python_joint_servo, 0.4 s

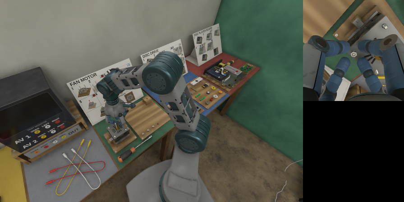R joints 39 -80 24 104 0 52 -67, 481 150 918, 0 0 -100, -31 95 0, 25, tips 0 -22 157, 23 0 157, 0 22 157, -22 0 158. Torso joints 592. Base. Camera 13 134 1562, 62 -24 -75, -37 -93 0
arm.servo_j([0.682, -1.398, 0.423, 1.814, -0.004, 0.906, -1.166])
arm.gripper.move(0.025)
arm.move_thumb(0.000, -0.022, 0.157)
arm.move_index(0.023, 0.000, 0.157)
arm.move_middle(0.000, 0.022, 0.157)
arm.move_ring(-0.022, 0.000, 0.158)
torso.move(0.592)
base.move(0.000, 0.000, 0.000)

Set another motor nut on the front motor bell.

arm.servo_j([0.675, -1.391, 0.390, 1.803, -0.004, 0.949, -1.166])
arm.move_thumb(0.000, -0.022, 0.158)
arm.move_index(0.022, 0.000, 0.157)
